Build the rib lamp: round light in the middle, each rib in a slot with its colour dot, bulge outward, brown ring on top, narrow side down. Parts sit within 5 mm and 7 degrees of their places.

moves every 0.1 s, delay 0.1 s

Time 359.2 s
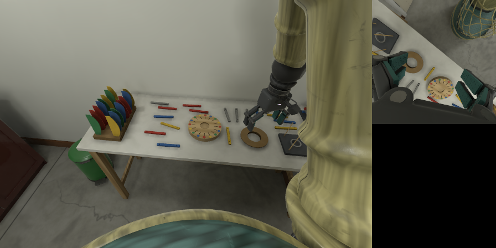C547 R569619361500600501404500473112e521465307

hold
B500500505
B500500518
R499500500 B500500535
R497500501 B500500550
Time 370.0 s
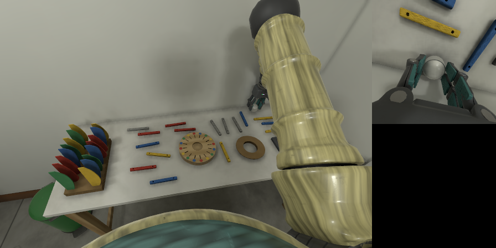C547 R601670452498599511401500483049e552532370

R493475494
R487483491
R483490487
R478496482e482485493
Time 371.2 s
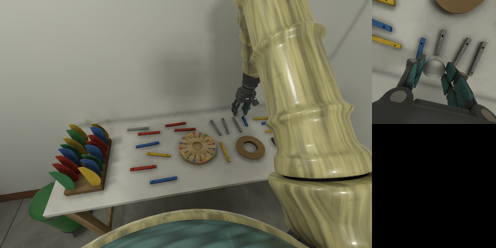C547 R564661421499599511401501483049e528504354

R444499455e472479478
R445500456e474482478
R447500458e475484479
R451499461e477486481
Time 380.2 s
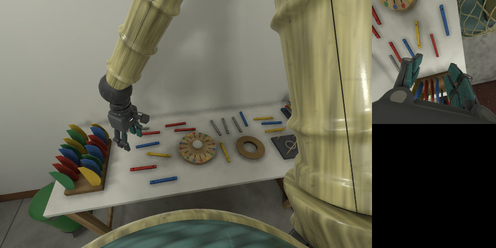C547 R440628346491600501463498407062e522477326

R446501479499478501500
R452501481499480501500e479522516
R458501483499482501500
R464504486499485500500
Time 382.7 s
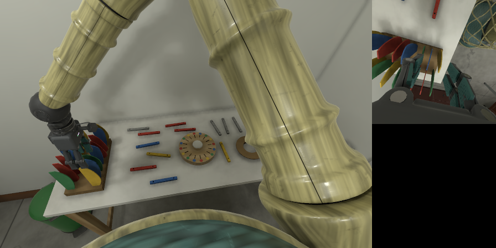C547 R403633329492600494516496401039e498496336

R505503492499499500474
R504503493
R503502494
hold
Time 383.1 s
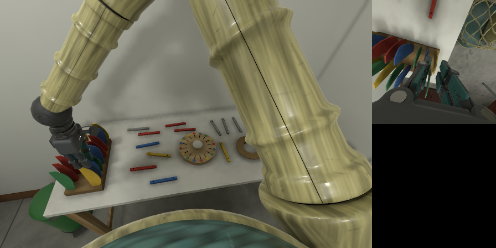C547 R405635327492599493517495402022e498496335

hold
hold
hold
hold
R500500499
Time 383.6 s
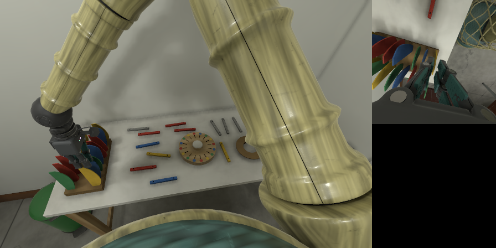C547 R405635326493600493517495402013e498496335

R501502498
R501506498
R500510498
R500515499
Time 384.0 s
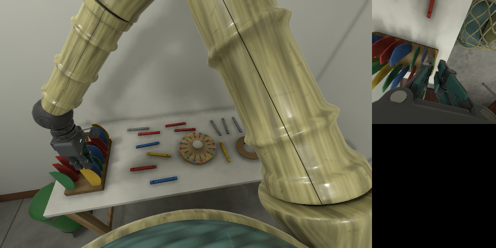C547 R405636326492599493517495402013e497496335

R500516500e494510505
R500513500e496508505
R500508499e497504502
R500503499e498501500
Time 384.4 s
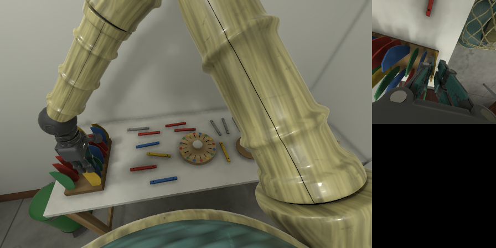C547 R405643325492599493517495402013e494500336

Re500500499
hold
hold
R500500500500500500487
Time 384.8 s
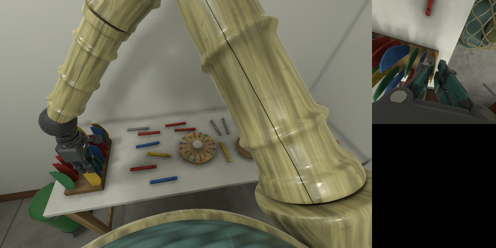C547 R405643325492599493517495402013e494499336

hold
hold
hold
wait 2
R500496500
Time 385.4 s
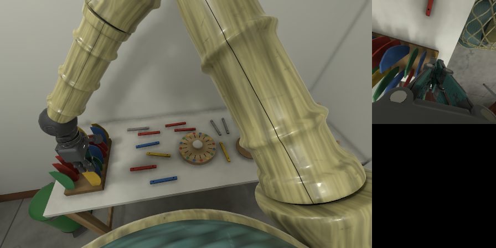C547 R405643325492599493517495402002e494499336

R500490500
R501481501
R502473503
R506464505500499500500
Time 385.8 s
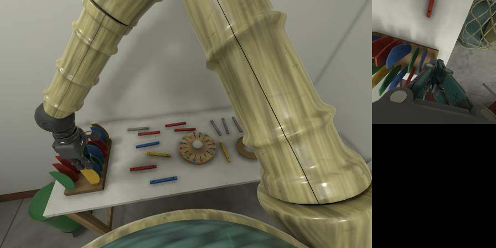C547 R405637326492600494517495402002e496497336

R511456507
R517449510500499500500
R522447513500498500500e548481503
R529453516500497500500e551485505
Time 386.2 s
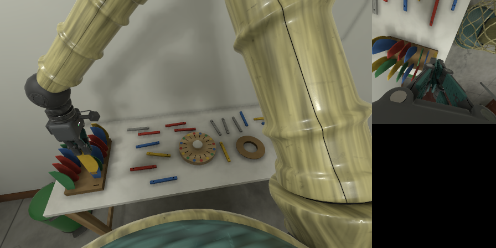C547 R411617330492599494519496402002e510488334

R535461519499497500500
R541471521499496499500
R547480523500495499500
R554490525501495499500e556499506
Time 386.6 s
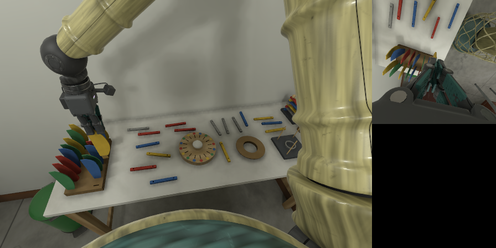C547 R427601338492599493524496403002e532483336

R559496527501495499500e560504507
R563500530501494499500e563507506
R566501531500494500500e566510503
R567501531500494500500e566512500
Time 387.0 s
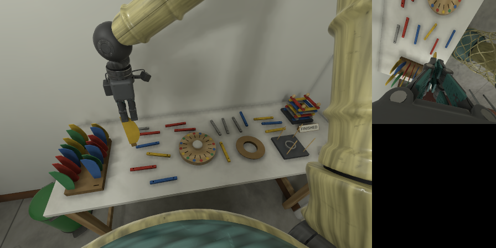C547 R453599351492600494532497405002e559484339

R568501530501494499500e565515497
R567502530501494499500e564518494
R566502531501494499500e562520492
R564501530501494499500e558521490
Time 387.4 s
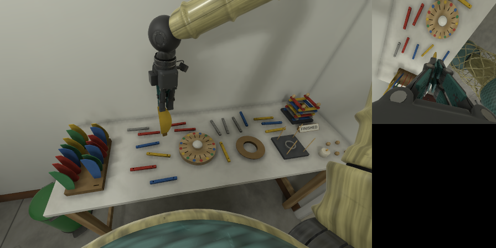C547 R482599365491599494541498409002e589491338

R561501528501495499500e554521488
R556501525501495499500e546521487
R550501523501495499500e540519487
R543504521501496499500e532518490
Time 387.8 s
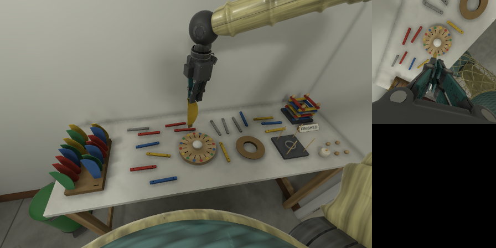C547 R510599378492600495549500413002e617503332

R537508518501497499500e526517493
R531515515500497499500
R525523512500498499500
R519533509501498499500
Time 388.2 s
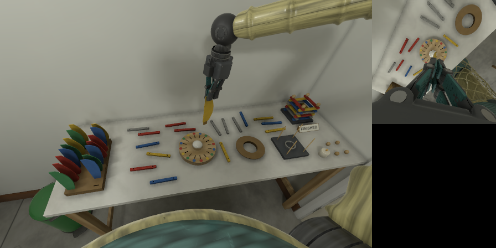C547 R524605385492600495553500415002e627510330

R513541506e506518508
R507545503e501518512
R503546501e496515514
R500539500e495512513
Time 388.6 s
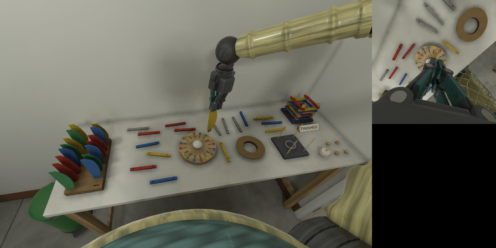C547 R528622387493600495554500416002e628516333

R499530499e496509511
R500519498
R500512499
hold
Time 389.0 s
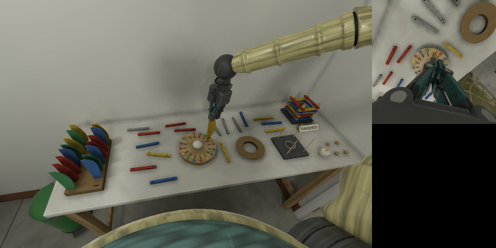C547 R528634387493600496553500415002e626520338

R499501500
hold
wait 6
R498500500
R497501500
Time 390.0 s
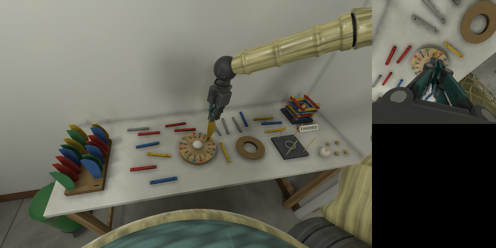C547 R528635387493600496553500415002e625521339

R497502499
R498503499
R500503500
R500502500
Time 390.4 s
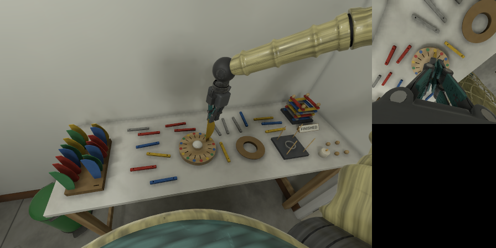C547 R527636387493600496553500415002e624521339

R500502500
R499503499
R499505499
R500506500
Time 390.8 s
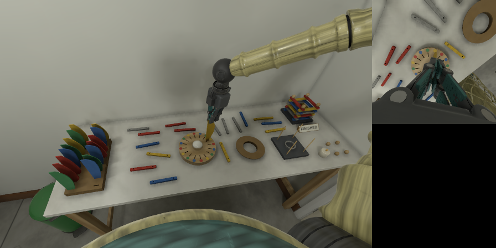C547 R527638387493600496553500415002e624521340

R500506500
R499507500
R499507499
R500506499
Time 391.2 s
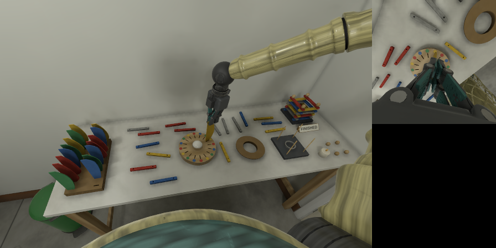C547 R527641387493600496553500415002e623522341

R500504499
R500502500
R499501500
hold
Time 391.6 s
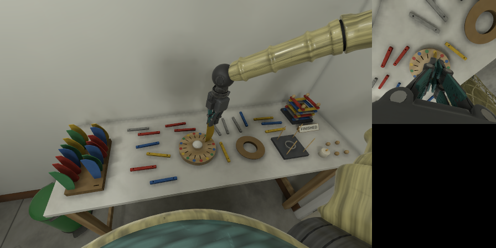C547 R527642387493600496553500415002e623522342

hold
hold
R500500500500500500510
R500500500500500500506
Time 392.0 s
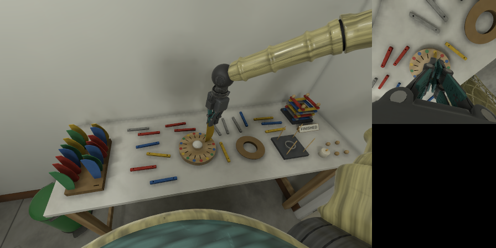C547 R527642387493600496553500415010e622522342

hold
hold
hold
hold
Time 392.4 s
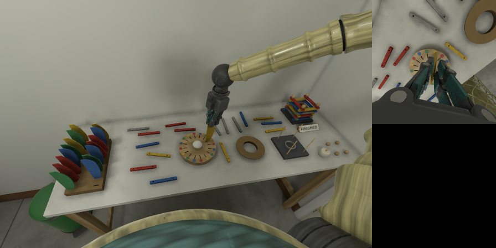C547 R527642387493600496553500415012e622522342

hold
hold
R499496500
R499490499
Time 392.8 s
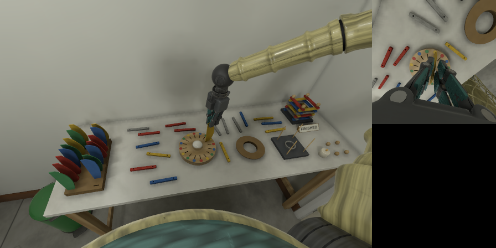C547 R527642387493600496553500415012e622522342

R499482499e506497493
R498476498
R493475497
R488478496500501500500
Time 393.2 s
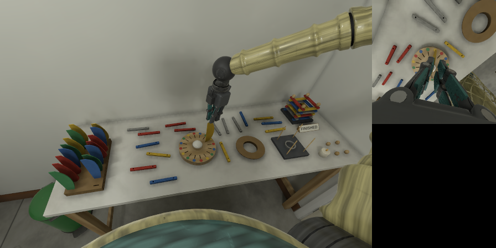C547 R526634386493600496553501415012e624520339

R481486493499502500500
R475493490499502500500
R468497488500503500500e475491512
R462499485500503500500e470490514
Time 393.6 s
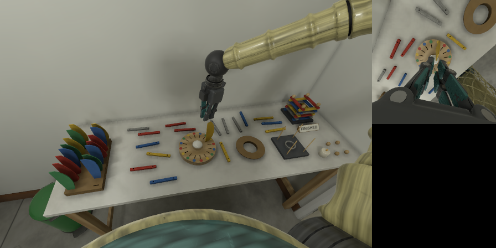C547 R515628382493600496550500414012e616514341

R456499482499504500500e462487516
R450499480499505500500e455485517
R443500477500505500500e447484517
R437500474500505500500e440485516
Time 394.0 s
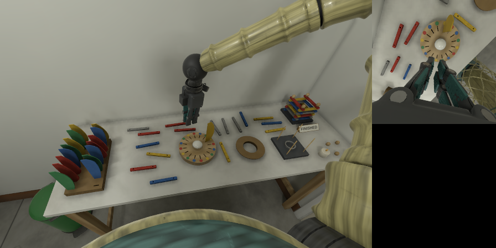C547 R494629373493600495545499410012e596507348

R433499473499506500500e435486514
R430499472499507501500e431487511
R428499472499507501500e429489508
R428499471499506500500e429493505
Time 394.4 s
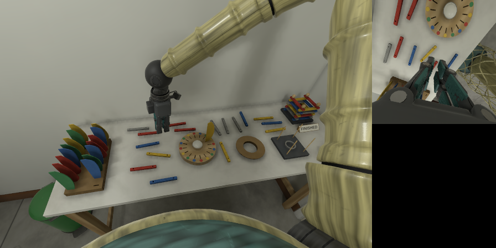C547 R464628360493600494536497407012e565501353

R429499472499506500500e431496502
R431499472500506501500e433497498
R435499474500506501500e438499495
R440499476499506501500
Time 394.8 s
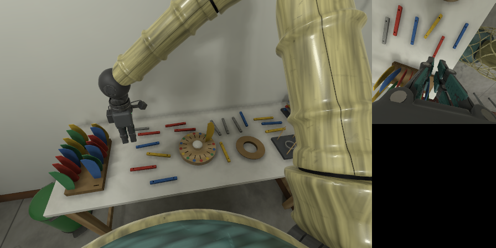C547 R435628347494600494527496404012e536500352

R447500479499505501500
R453501482500504501500
R460503485500504501500e464507494
R466506487500503501500
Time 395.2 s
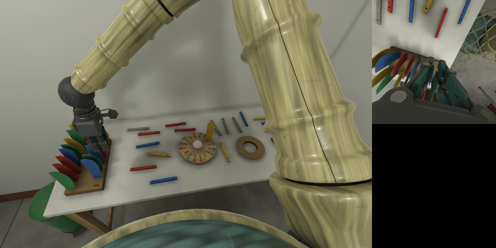C547 R416629339493600494521495402012e519500349

R474510490499502501500
R479512492499502501500
R486509495
R492505497
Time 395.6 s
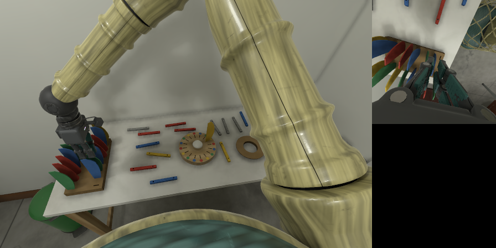C547 R405634335493599493518494402012e506505347

R497502499
hold
R500500500
hold
hold
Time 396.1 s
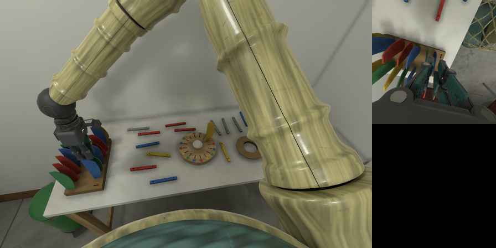C547 R403634334492599493518494402012e505505347

R500500498501501500500
R500502497
R499506497
R499511498
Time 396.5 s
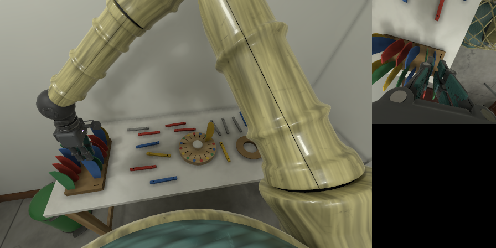C547 R403635334492600494517495402012e504504346

R500515499
R501516499
R500513499e496508504
R500508499
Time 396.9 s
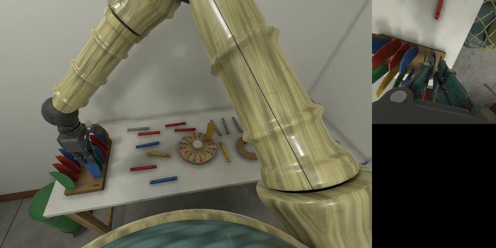C547 R403642333492600494517495402012e501508347

hold
hold
R500500500
hold
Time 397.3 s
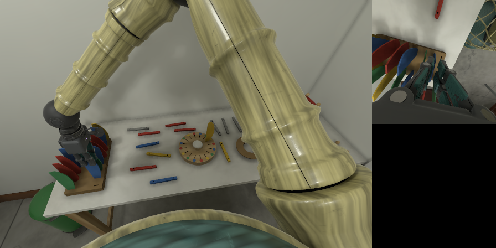C547 R403643333492599494517495402012e500508347

hold
hold
R500499499500500500488
hold
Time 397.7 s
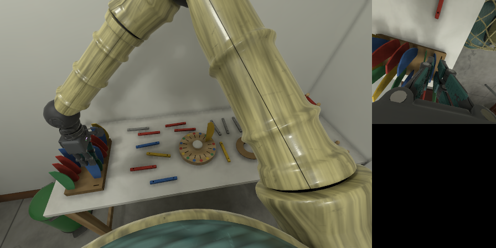C547 R403643333492599494517495402012e500508347

R500500500
hold
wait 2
R500496500
R500491500
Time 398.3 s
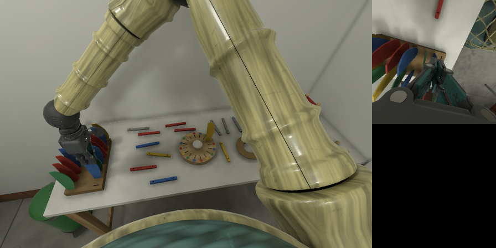C547 R403643333492599494517495402003e500508347

R501482501
R502473502
R506463503
R511455505500501500500e528480497
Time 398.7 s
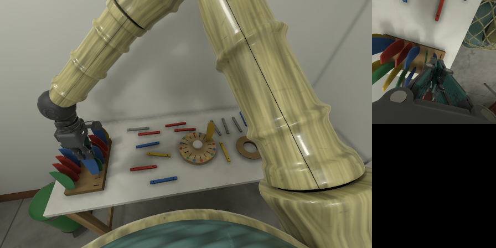C547 R405631334492599494517495402003e506502345

R517448507500502500500e537478497
R523447509500502500500e541477495
R529453510500502500500e544478494
R535461511500503499500e545480495
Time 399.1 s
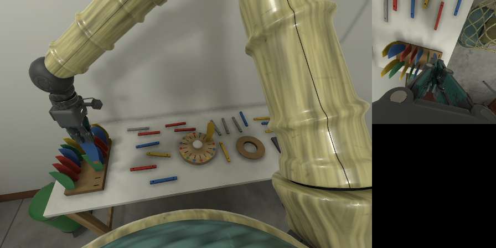C547 R412611337491599495515496401003e519494344

R542470513500504499500e548484495
R548479515500505499500e551487495
R555489516500505500500e554491495
R560495517500505500500e557493495
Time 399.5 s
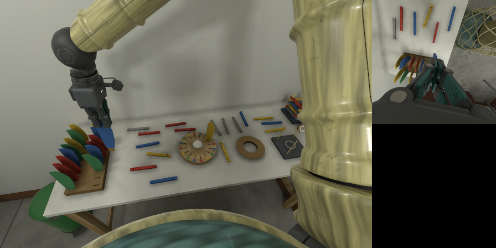C547 R435599344491599496507497400003e547485341

R565499517500505499500e560496493
R567500518501506499500e562498491
R568500518501506499500e564501488
R569500518501506499500e564504486
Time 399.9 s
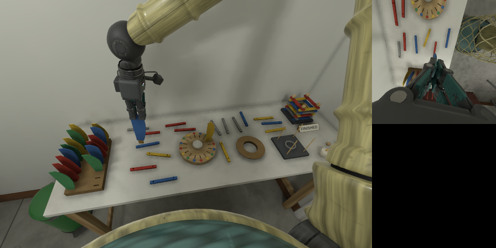C547 R460598352490599497500497400003e568485338

R569500518501506499500e564507483
R568500518500506499500e562510481
R566501518500506499500e559513480
R562501517501506499500e556514479
